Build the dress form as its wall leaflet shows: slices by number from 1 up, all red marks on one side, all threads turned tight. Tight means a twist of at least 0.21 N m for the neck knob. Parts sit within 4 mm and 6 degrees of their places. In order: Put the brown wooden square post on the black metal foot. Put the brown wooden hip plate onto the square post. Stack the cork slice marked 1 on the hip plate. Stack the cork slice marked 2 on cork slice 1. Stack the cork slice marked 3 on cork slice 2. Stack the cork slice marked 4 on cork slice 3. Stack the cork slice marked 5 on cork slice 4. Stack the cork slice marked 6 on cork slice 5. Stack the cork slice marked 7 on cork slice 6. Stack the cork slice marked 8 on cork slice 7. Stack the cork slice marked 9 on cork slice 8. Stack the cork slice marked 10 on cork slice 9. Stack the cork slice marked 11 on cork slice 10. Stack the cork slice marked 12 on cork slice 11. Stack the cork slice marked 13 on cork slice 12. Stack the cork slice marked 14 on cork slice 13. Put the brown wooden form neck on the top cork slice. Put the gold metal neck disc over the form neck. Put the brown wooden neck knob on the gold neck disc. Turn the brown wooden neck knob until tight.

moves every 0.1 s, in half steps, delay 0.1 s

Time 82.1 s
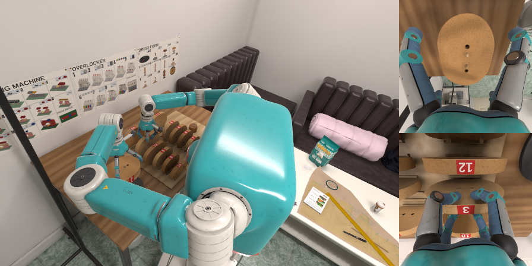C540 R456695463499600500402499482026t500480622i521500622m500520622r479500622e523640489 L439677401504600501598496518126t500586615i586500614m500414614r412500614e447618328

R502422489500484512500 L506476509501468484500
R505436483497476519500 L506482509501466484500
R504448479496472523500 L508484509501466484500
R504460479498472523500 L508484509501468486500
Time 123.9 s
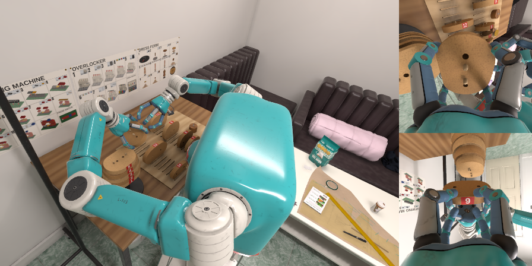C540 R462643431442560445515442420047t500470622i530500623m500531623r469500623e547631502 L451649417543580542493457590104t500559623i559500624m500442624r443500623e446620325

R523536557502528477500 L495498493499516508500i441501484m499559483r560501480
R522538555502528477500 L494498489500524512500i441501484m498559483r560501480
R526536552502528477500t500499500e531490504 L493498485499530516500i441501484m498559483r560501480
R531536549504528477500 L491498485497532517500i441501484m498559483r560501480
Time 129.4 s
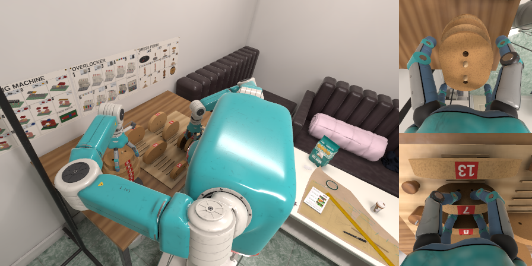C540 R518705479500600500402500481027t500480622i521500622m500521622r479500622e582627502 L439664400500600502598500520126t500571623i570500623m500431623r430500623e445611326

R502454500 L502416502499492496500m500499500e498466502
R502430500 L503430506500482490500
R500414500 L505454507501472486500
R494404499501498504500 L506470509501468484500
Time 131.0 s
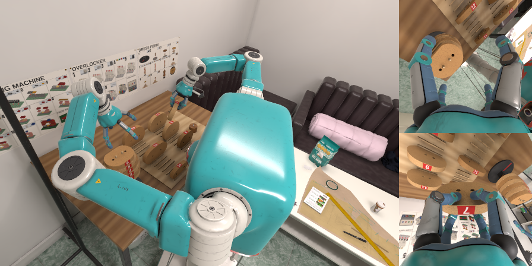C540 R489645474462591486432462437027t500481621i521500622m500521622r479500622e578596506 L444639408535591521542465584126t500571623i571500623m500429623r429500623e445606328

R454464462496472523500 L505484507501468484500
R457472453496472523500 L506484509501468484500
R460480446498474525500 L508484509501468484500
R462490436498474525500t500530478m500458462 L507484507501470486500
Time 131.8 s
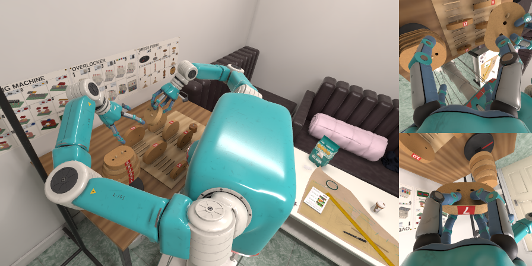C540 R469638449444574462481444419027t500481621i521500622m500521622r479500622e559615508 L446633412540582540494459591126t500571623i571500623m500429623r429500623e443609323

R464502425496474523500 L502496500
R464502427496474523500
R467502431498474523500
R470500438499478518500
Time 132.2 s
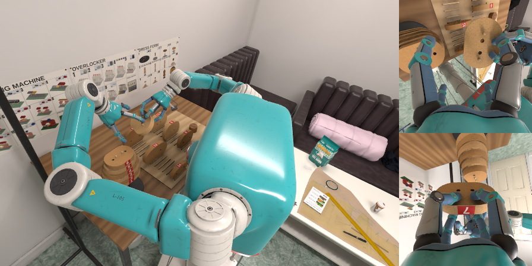C540 R461639432442563449507442419027t500481621i521500622m500521622r479500622e546627504 L446633412541582541491459591126t500571623i571500623m500429623r429500623e443609323

R476500449499482514500
R488500470498490511500
hold
R504498499500500500500t500529479i458501462
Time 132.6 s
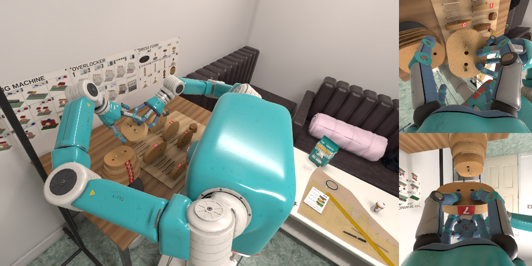C540 R456640423442557442522442421027t500481621i521500622m500521622r479500622e538633500 L446633412541582541491459591126t500571623i571500623m500429623r429500623e443609323

hold
L504500499
L512510508
L519524517502502502500
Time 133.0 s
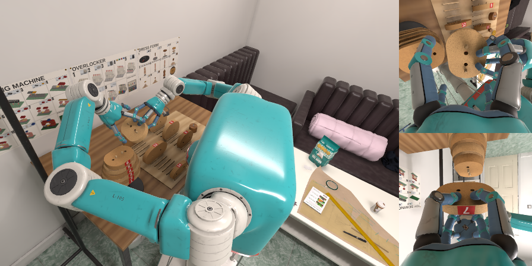C540 R456640423442557442522442421027t500481621i521500622m500521622r479500622e538633500 L447633412541582541491459591126t500571623i571500623m500429623r429500623e443609323

R502496502 L522530520
L522530518
L519526515
L514520510
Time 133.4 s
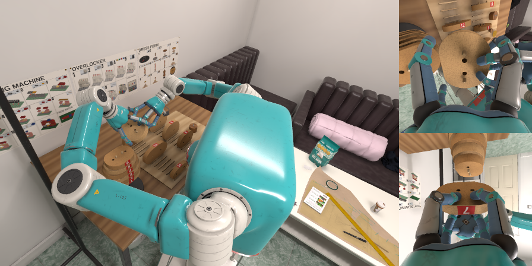C540 R456640424442557442522442421027t500481621i521500622m500521622r479500622e538633500 L451640417541582541492458591126t500571623i571500623m500429623r429500623e444613325

L509510504
hold
hold
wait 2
L502498500t500495500i496500500m500504500r504500500
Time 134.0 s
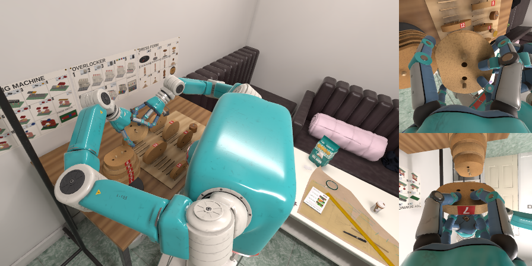C540 R456640424442557442522442421027t500481621i521500622m500521622r479500622e538633500 L452643418541582541492458591126t500571623i571500623m500429623r429500623e445615326

L502500502500502500500t500494500i495500500m500505500r505500500
Lt500495500m500505500r505500500
Lt500497500i496500500m500505500r504500500
Lt500498500i496500500m500505500r504500500
Lt500498500i496500500m500505500r504500500
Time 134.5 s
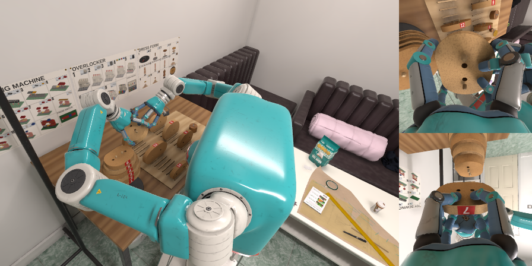C540 R456640424442557442521442421027t500481621i521500622m500521622r479500622e538633500 L452643418541582541493458591115t500564623i565500623m500436623r436500623e445615326

Lt500497500i501500500m500499500r504500500
L502496500t500497500m500499500r504500500
Lt500495501i489500501m500511501r509500501
Lt500477502i463500500m500537499r534500499
Rt500523486i464501473m500464473r536501474 Lt500461497i442500489m500558488r555500488
Rt500508497i486500494m500486494r514500494 Lt500456493i438500484m500562482r562500481
R502496500t500499500i501500500m500501500r499500500 Lt500456493m500561482
R504494501t500498500i502500500m500502500r498500500
R507492507t500498500i503500500m500503500r497500500
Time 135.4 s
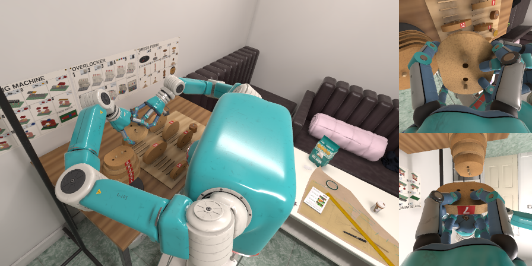C540 R457640424442557442521442421030t500479622i521500622m500522623r478500623e538633500 L452643418541582541493458591106t500561624i560500624m500441624r441500623e445615326

R520484519500502500500t500497500i504500500m500503500r496500500 Li440501484
R530476533500504498500t500491500i509500500m500508500r491500500 Li440501484m499559483r562501481
R539494544500512490500m500509500r491500500 Li440501484m499560483r562501481
R538516552503522481500t500494501 L500496498500500502500i440501484m499560483r562501481
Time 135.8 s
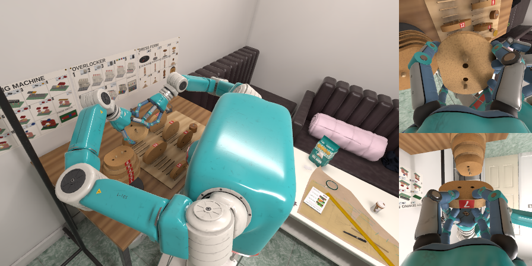C540 R459637427442558443521442421037t500476622i525500623m500526623r474500623e543629503 L452643418541582541493458591106t500561623i560500624m500441624r441500623e445615326

R534530551502526477500m500502500r498500500 L497498494499508504500i440501484m498560483r562501481
R531536549502528475500 L494500491499516508500i440501484m498560483r562501481
R531540547502528475500r501500500 L494500489500524512500i440502484m498560483r562502481
R531540547504528477500 L491500485499530514500i440502484m498560483r562502481
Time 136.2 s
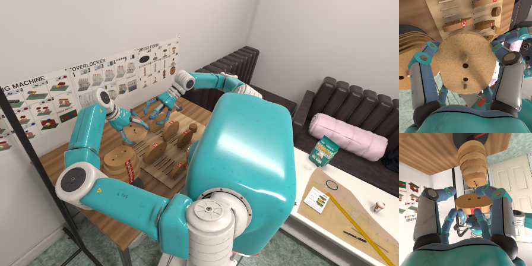C540 R468643439442568455495442419052t500468623i532500623m500533623r467500623e555624506 L452643417541583538500459591106t500561623i560500624m500441624r441500623e445614327

R533540547504530477500 L491500485497532517500i440502484m498560483r562502481
R533540547502530477500 L492500487499532516500i440502484m497560483r562502481
R537542544502528475500 L492498487499532516500i440502484m497560483r562502481
R538542542504528475500 L491500485497532517500i440502484m497560483r562502481
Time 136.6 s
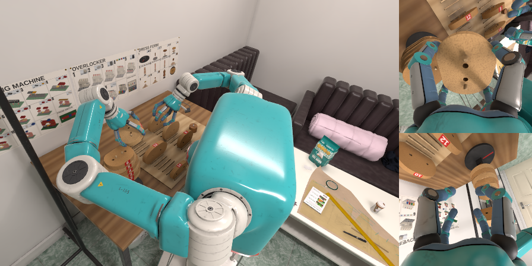C540 R475653450446578469467446422052t500468623i532500623m500533623r467500623e563620507 L449644414538588528526461588106t500561623i560500624m500441624r441500623e446610329

R538540542504528477500e526494499 L491500485497532517500i440503484m497560483r562502481
R538540542502528477500e524494498 L491500485499532516500i440503484m497560483r562503481
R536540542502530475500 L493500485499532516500i441503484m496559483r562503481
R536540540502530475500 L491500485499532516500i441503485m496559483r562503481
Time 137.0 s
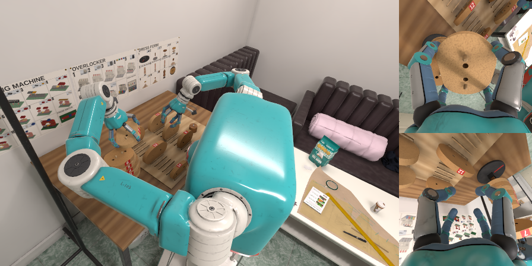C540 R483663460456588481442456431051t500468623i532500623m500533623r468500623e569617507 L447645410532593517552467579106t500561623i560500624m500441624r441500623e446607331

R536540542504528475500 L491500485499532516500i441503485m496559483r563503481
R538538542504528475500 L491500485497532517500i441503485m496559483r563503481
R538538540502528477500 L491500485497532517500i441503485m496559483r563503481
R536540540502528477500 L494498487499532516500i441503485m496559483r563503480
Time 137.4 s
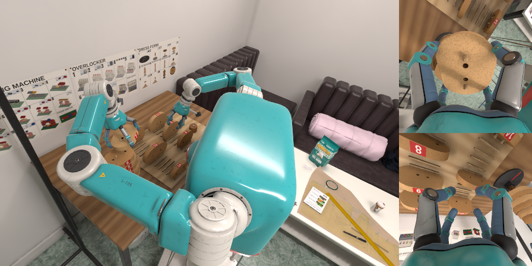C540 R491672470470595491421470446051t500468623i532500623m500533623r468500623e572615507 L444646407523597509573476564106t500561623i560500624m500441624r441500623e446604331

R536540542504528475500 L493500485499532516500i441503485m496559483r563503480
R536540542504528477500 L491500485499532516500i441504485m496559483r563503480e497500494
R536538540502528477500 L491502485499532516500i442504485m496559483r563503480
R533534537502526479500 L491504485497530515500i442504486m496558484r563503480
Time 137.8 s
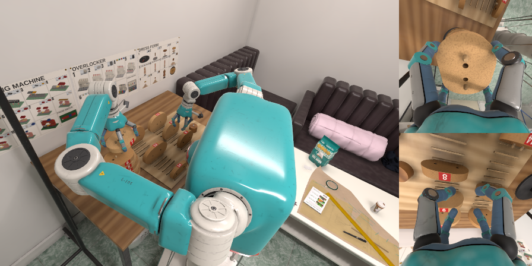C540 R498680478484599497409484462051t500468623i532500623m500533623r468500623e573616507 L442646404514599504587486546106t500561623i560500624m500441624r441500623e445603330

R528530531501520484500 L491514485497528515500i442504486m495558484r564503480
R523524524502516487500 L494526487498524513500i442504486m495558484r564504480
R513512514501510492500 L498536490499516508500i442504486m495558484r564504480
L499540494501508504500i442504486m495558484r564504480
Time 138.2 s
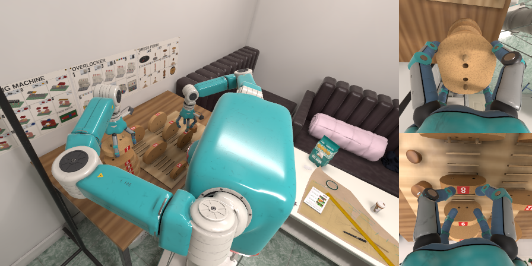C540 R505688486498600500402498479051t500468623i532500623m500533623r468500623e574617506 L440649401503600500597497525106t500561623i560500624m500441624r441500623e445603328

L500526498i442504486m495558484r564504480
L502506500i443504486m495558484r564504480
L504496499500500500500i443504486m495558484r564504480
L502496500i443504486m495558484r564504479
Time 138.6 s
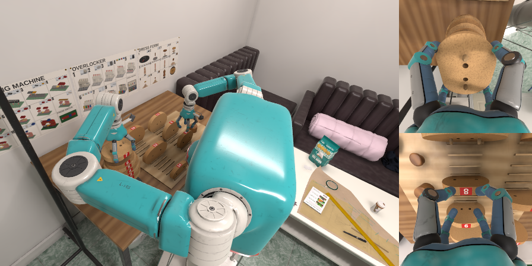C540 R506689487500600500402500482051t500468623i532500623m500533623r468500623e574618506 L439656400500600500598500520106t500561623i560500624m500441624r441500623e444606327

R502500498 L500498500i443505486m495558484r564504479
R502518498502500502500 L502504500502500502500i443505486m494557484r564504479
R504536497 L504508499503502504500i443505487m494557485r564504480
R504544497 L502510500i443505487m494557485r564504480
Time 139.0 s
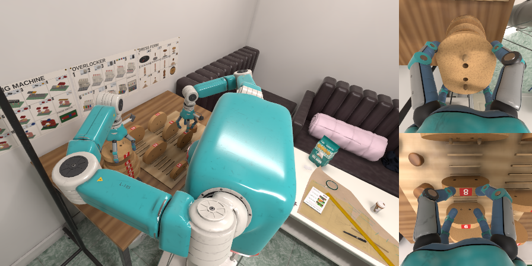C540 R506691487500600500402500482051t500468623i532500623m500533623r468500623e574619506 L439657400500600501598500520106t500561623i560500624m500441624r441500623e444607327

R502544498 L500510500i444505487m494557485r564504480
R502536498 L502508500i444505487m494557485r564504479
R502526498500498502500 L502508500i444505487m494557485r564504479
R502512500 L502508500i444505487m494557485r564505480
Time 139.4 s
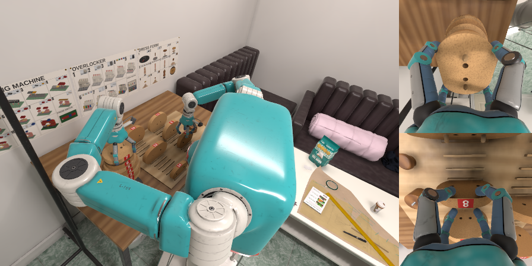C540 R506701487500600501402500482051t500468623i532500623m500533623r468500623e573626504 L439659400499600501598501519106t500561623i560500624m500441624r441500623e444608327

R502502500 L502508500i444505487m494557485r564505480
L502508500i444505487m494557485r564505479
L502506498i444505487m494557485r564505479
Li444506487m493556485r564505479
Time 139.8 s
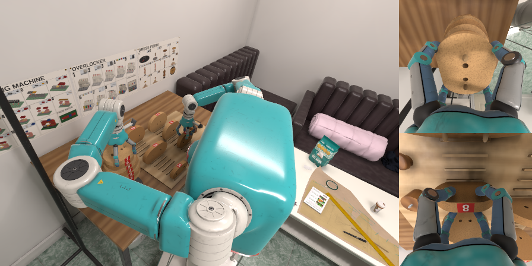C540 R506703487499600501402499481051t500468623i532500623m500533623r468500623e573627504 L439662400499600501598501519106t500561623i560500624m500441624r441500623e445609327

Li445506487m493556485r564505479
L500500500i445506487m493556485r564505479
Li445506488m493556486r564505480
Li445506488m493556486r564505479
Rt500505500i497500500m500496500r504500500 Lt499466498i457505495m497544494r552502490
Ri496500500m500495500r505500500 L502498500t500488501i485502501m498516501r519502501
